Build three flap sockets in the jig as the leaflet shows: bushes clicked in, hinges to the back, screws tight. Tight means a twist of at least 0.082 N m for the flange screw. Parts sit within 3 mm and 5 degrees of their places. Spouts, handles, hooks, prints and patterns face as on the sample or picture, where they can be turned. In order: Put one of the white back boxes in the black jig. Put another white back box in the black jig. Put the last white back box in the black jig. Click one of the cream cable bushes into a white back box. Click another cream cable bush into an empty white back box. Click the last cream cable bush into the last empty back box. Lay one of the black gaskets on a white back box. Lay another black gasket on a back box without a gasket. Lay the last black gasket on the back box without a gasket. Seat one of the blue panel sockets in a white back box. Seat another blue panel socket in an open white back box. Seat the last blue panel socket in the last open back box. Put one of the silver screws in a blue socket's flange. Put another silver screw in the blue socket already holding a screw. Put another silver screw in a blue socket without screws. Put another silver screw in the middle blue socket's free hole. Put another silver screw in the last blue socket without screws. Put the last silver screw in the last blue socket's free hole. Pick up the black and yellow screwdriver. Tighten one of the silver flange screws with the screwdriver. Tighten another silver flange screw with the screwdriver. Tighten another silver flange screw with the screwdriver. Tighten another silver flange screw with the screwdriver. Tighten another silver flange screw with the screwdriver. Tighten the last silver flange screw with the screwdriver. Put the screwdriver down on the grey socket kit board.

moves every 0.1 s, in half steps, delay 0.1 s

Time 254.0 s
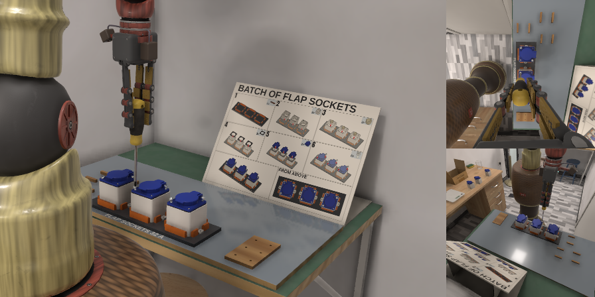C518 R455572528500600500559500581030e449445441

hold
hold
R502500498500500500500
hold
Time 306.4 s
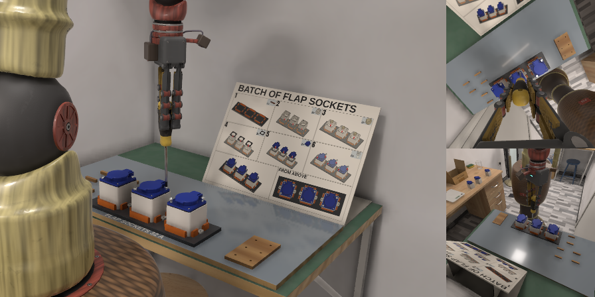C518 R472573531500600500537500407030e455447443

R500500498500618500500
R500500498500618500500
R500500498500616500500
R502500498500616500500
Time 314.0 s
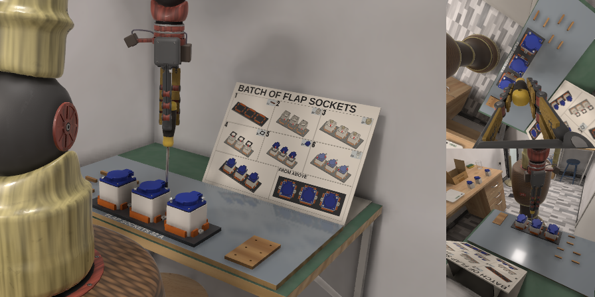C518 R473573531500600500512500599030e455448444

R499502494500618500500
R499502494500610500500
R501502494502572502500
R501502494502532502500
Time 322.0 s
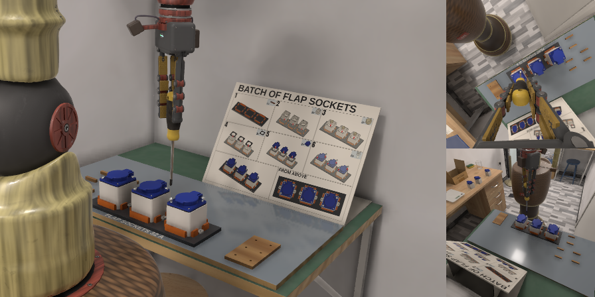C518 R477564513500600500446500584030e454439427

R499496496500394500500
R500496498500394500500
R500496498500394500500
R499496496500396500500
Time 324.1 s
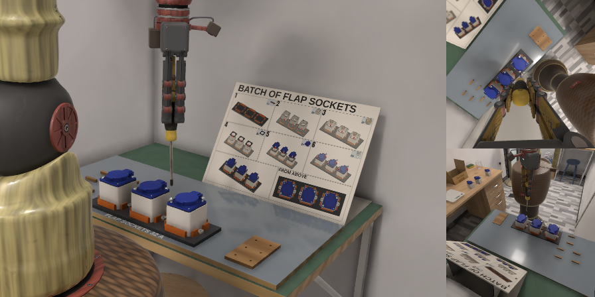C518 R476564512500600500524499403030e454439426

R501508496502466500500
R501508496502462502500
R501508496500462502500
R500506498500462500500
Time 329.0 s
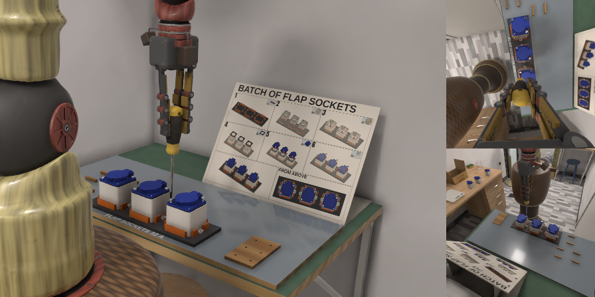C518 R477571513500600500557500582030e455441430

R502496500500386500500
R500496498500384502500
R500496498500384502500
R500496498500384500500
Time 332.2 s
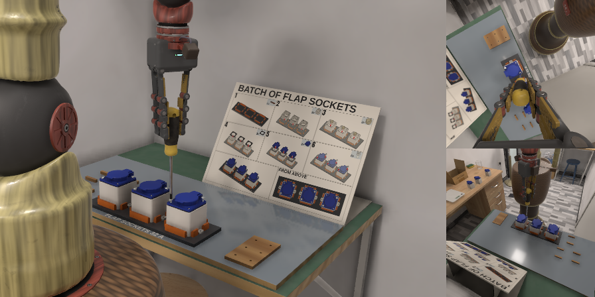C518 R476573513500600500411500454030e455442431

R502502498500618500500
R503502495500618500500
R503502495502616500500
R503502495502616500500
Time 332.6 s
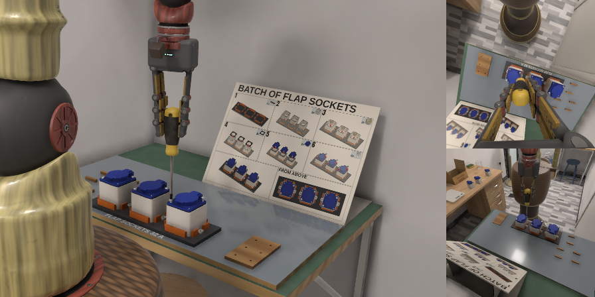C518 R477573514500600500406500533030e455442432

R501502496500618500500
R501502496500618500500
R501502496500616500500
R501502494502616500500
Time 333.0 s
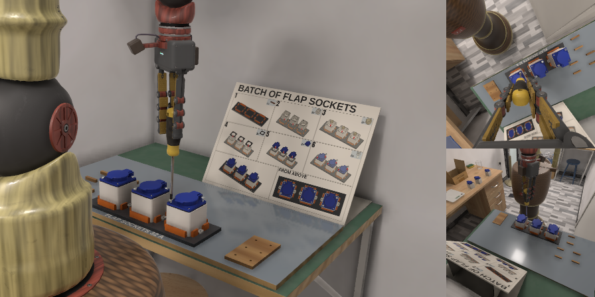C518 R477573513500600500459500591030e455442431

R501502494502618500500
R501502494500618500500
R501502496500618500500
R501502494500616500500
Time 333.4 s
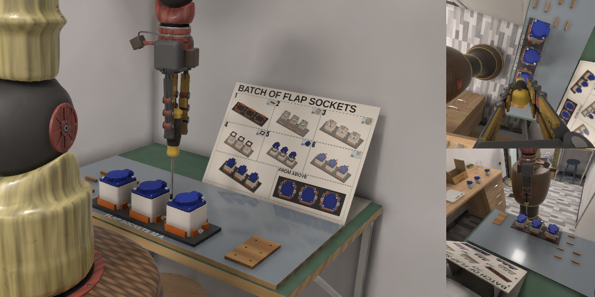C518 R477573513500600500537500593030e455442431

R499502494500610500500
R499502494502572500500
R499500496500530500500
R499500496500506500500
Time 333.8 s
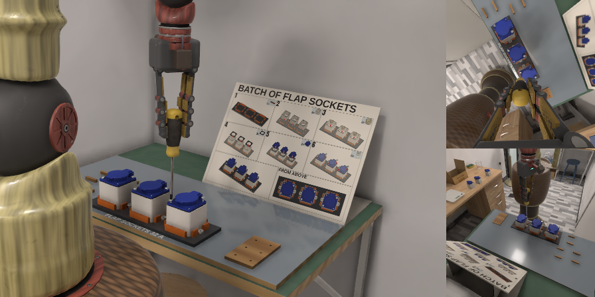C518 R477573513500600500588500547030e455442431

hold
hold
R501494496
R501490496500494500500
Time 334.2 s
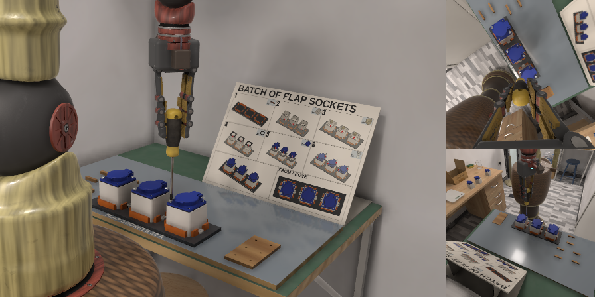C518 R477573513500600500589500545030e455442431

R502488498500456500500
R502490498500414500500
R500494500500390500500
R500496500500386500500
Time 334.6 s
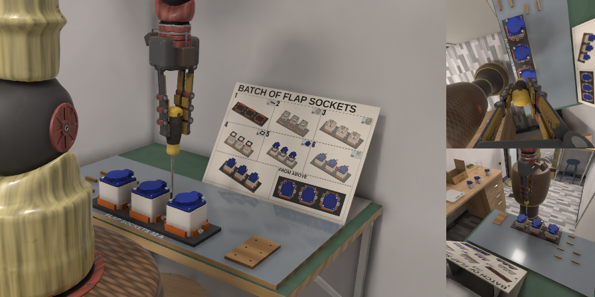C518 R477572513500600500565500576030e455441430

R500496500500386500500
R500496498500386500500
R500496498500384500500
R500496498500384500500
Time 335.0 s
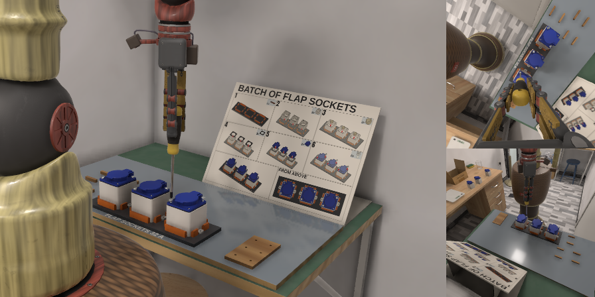C518 R477572513500600500491500600030e455441430

R500496498500386500500
R500496498500386500500
R499498496500384500500
R499496496500384500500
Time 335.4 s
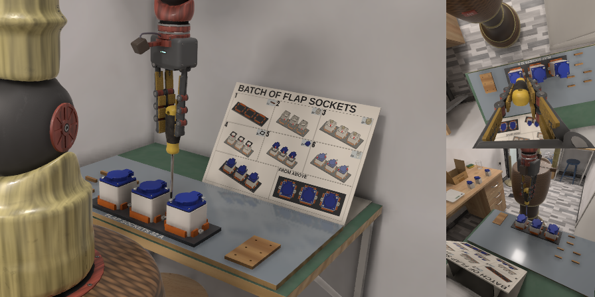C518 R477572513500600500422500562030e455441430

R499496496500386500500
R497496496500386500500
R497496496500384500500
R499496496500384500500
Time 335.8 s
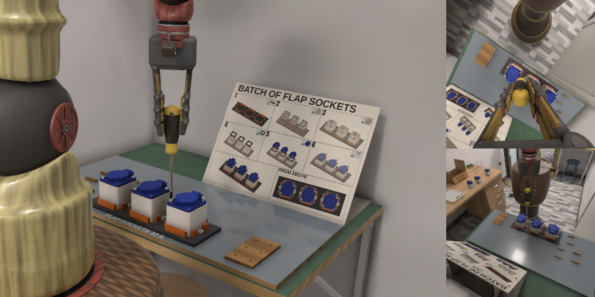C518 R476572513500600500401500486030e455441430

R501496496500384500500
R501496496500386500500
R501496494500386500500
R501496494500386500500
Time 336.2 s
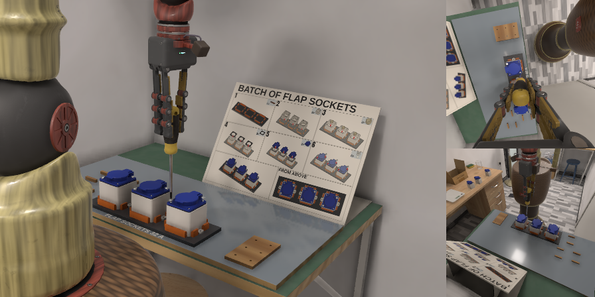C518 R476572513500600500442500419030e455441430

R501496494500384500500
R501496496500384500500
R501496496500384500500
R501498496500392500500
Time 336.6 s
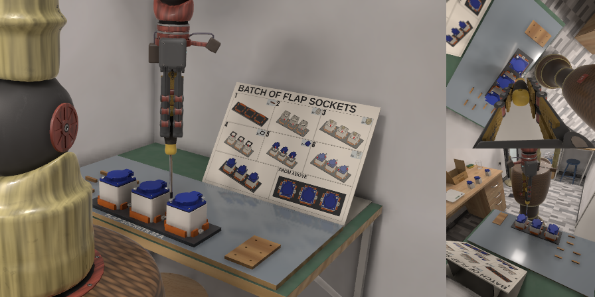C518 R476572513500600500519500402030e455441430

R501504496502430500500
R499508496502478500500
R500506498500540500500
R500502498500586500500
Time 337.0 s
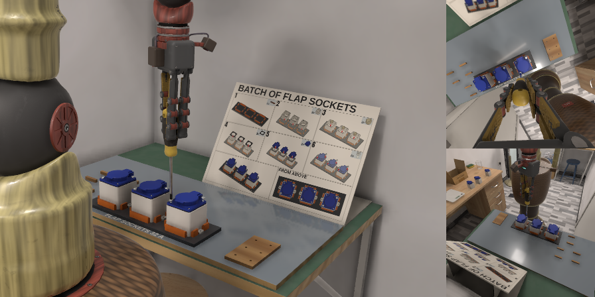C518 R476573512500600500553500415030e455441430

R500502498500612500500
R500502498500616500500
R500502498500616500500
R502502498500616500500
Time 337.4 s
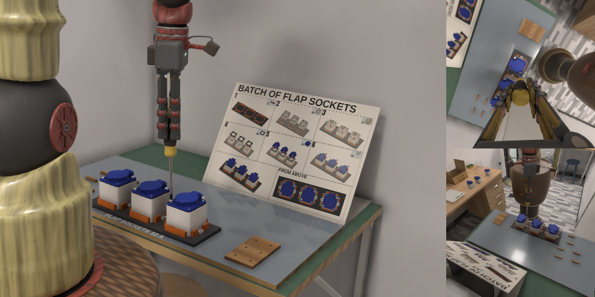C518 R476573513500600500481500402030e455442431

R502502498500618500500
R502502498500618500500
R502502498500618500500
R502502498500616500500
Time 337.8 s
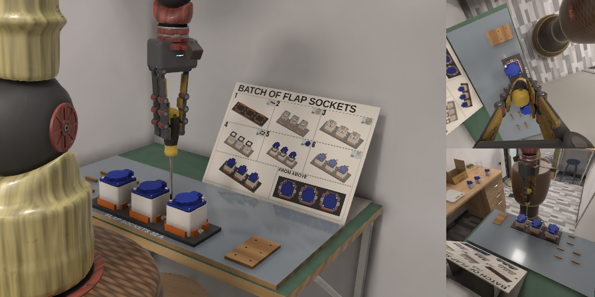C518 R476573513500600500416500446030e455442431

R502502498500616500500
R502502498500616500500
R503502495500618500500
R503502495502618500500
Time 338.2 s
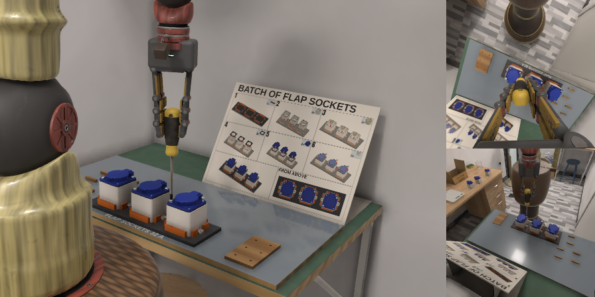C518 R477573514500600500403501523030e455442432

R503502495502618500500
R501502496500616500500
R501502496500616500500
R501502496500616500500
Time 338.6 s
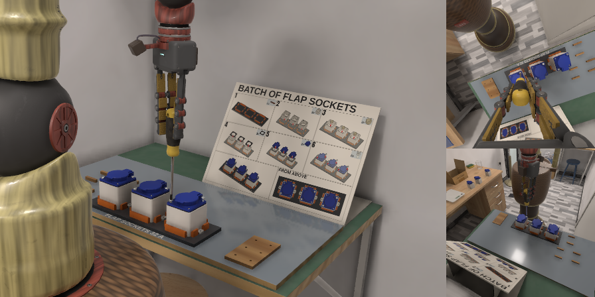C518 R477573513500600500450500586030e455442432

R501502494502618500500
R501502494502618500500
R501502494502616500500
R501502496500616502500
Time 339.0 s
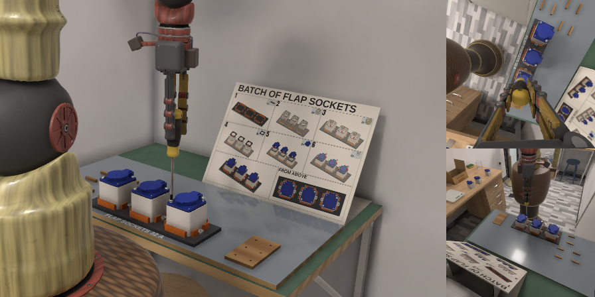C518 R477573513501600500528500596030e455442431

R501502496500618502500
R499502496500610500500
R499502496500572500500
R499502496502530500500
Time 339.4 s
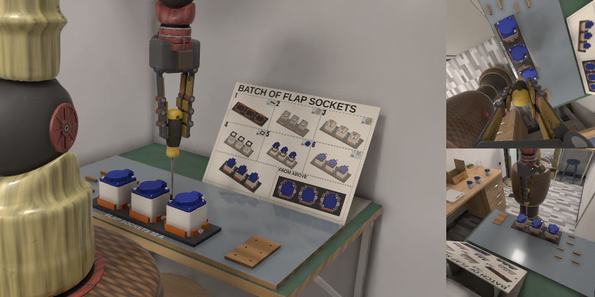C518 R477573513500600500587500550030e456442431

hold
hold
hold
R502494498
R501490496500494500500
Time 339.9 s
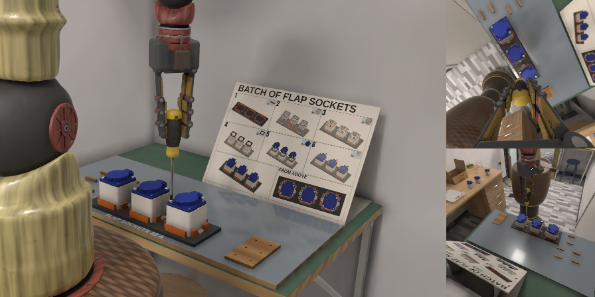C518 R477573513500600500589500545030e455442431

R502488498500456500500
R500490498500414500500
R500494498500390500500
R500496498500386500500
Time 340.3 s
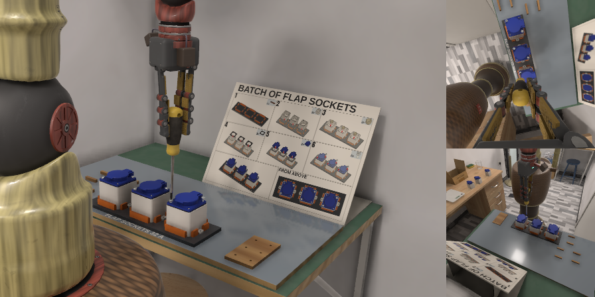C518 R477572513500600500565500576030e455441430

R502496498500386500500
R500496500500386500500
R500496498500384500500
R500496498500384500500
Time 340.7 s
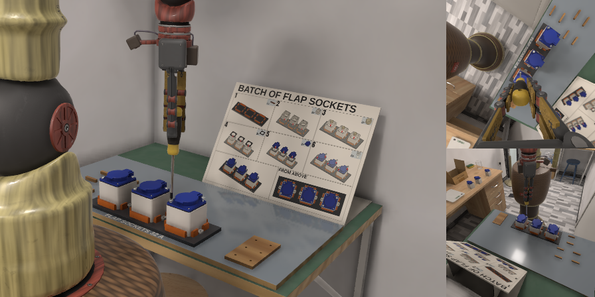C518 R477572513500600500491500600030e455442430

R500496498500384500500
R500496498500386500500
R500496498500386500500
R499496496500386500500
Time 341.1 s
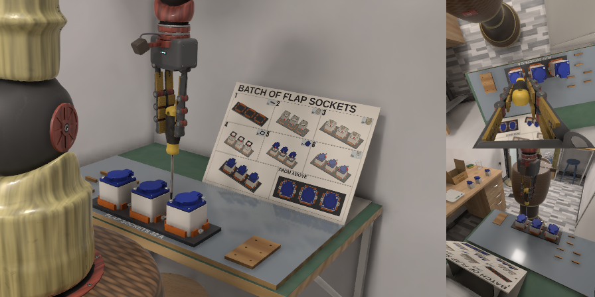C518 R477572513500600500422500562030e455442431

R497496496500384500500
R497496496500384500500
R499498496500384500500
R499498496500386500500
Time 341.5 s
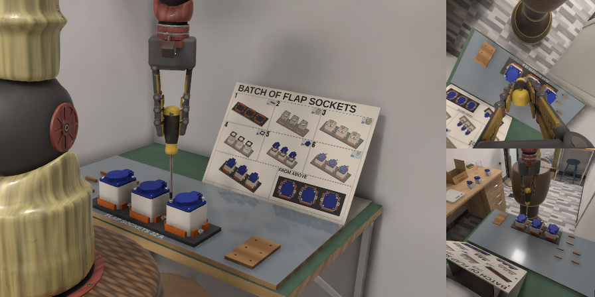C518 R476572513500600500401500486030e455441430

R501496496500386500500
R501496494500384500500
R501496494500384500500
R499496494500384500500
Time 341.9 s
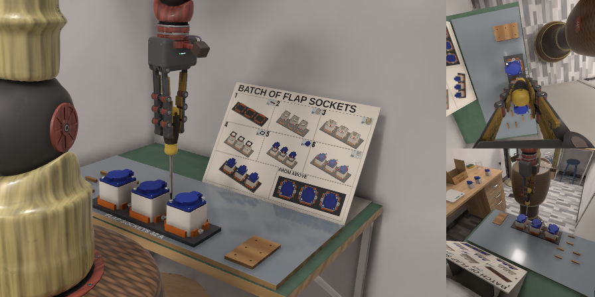C518 R476572513500600500442500419030e455441430

R499496496500386500500
R501496496500386500500
R503496495500386500500
R503496495500392500500
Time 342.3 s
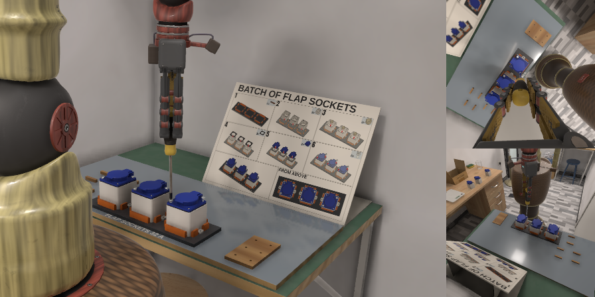C518 R476572513500600500518500402030e455441430

R501502496500428500500
R499508496500478500500
R500508498502540500500
R499502496500586500500
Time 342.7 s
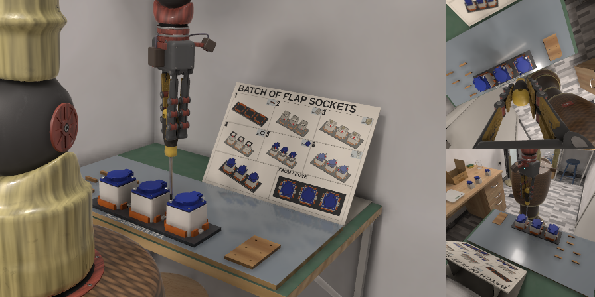C518 R476573513500600500553500415030e455442431

R500502498500610500500
R500502498500616500500
R500502498500618500500
R502502498500618500500
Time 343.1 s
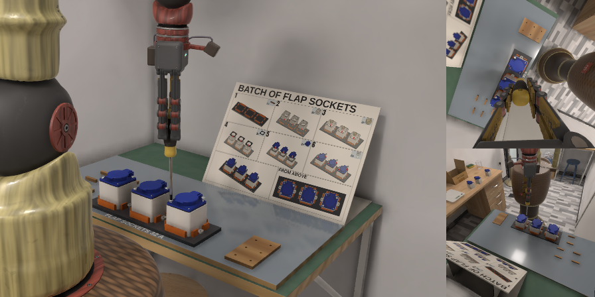C518 R476573513500600500481500402030e455442431

R502502498500616500500
R502502498500616500500
R502502498500618500500
R502502498500618500500
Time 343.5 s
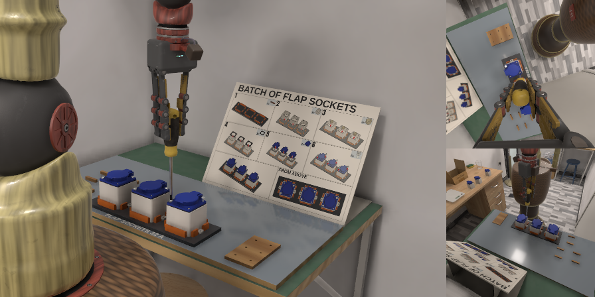C518 R476573513500600500416500446030e455442431

R502502498500616500500
R502502498500616500500
R503502495500616500500
R503502495500618500500
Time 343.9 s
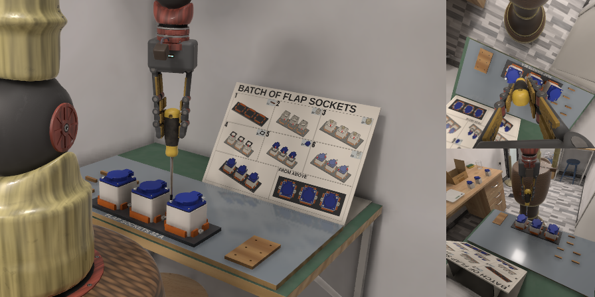C518 R476573514500600500403501523030e455442432

R503502495500618500500
R501502496500618500500
R501502496500616500500
R501502494500616500500
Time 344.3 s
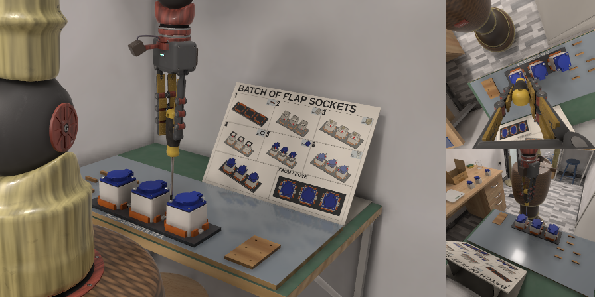C518 R477573513500600500450500587030e455442432

R501502494500616500500
R501502494500618500500
R501502494500618500500
R501502494500616500500
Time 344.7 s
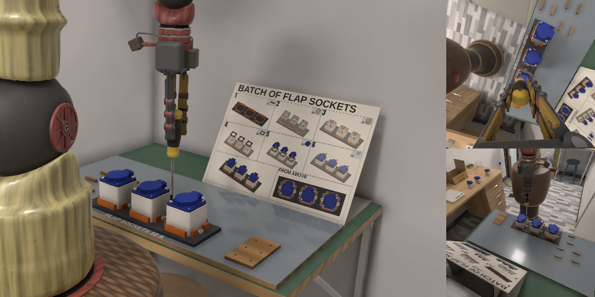C518 R477573513500600500528500596030e455442431

R501502494500616500500
R501502494500610500500
R501502496500572500500
R499502496500532500500
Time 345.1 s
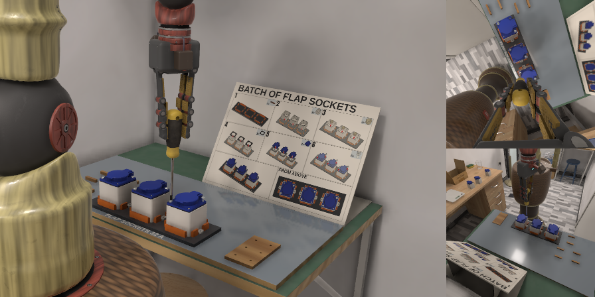C518 R477573513500600500587500550030e456442431

hold
hold
hold
R501494496
R501490496500492500500
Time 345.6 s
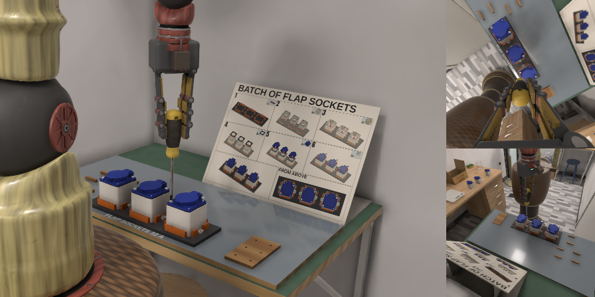C518 R477573513500600500590500544030e455442431

R502488498500454500500
R502490498500414500500
R500494498500390500500
R500496500500386500500
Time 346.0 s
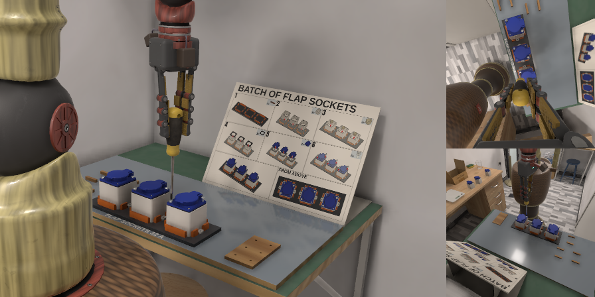C518 R477572513500600500565500576030e455442430

R500496500500386500500
R500496500500386500500
R500496498500384500500
R500496498500384500500
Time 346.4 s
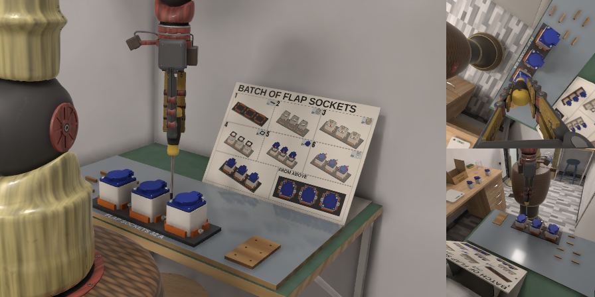C518 R477572513500600500491500600030e455442431

R500496498500386500500
R500496498500386500500
R499496496500384500500
R499496496500384500500
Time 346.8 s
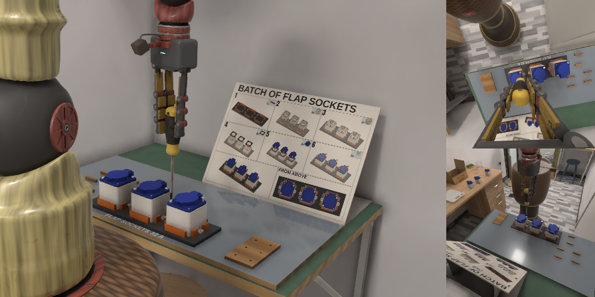C518 R477572513500600500422500562030e455442431

R499498496500386500500
R499498496500386500500
R499496496500384500500
R499496496500384500500
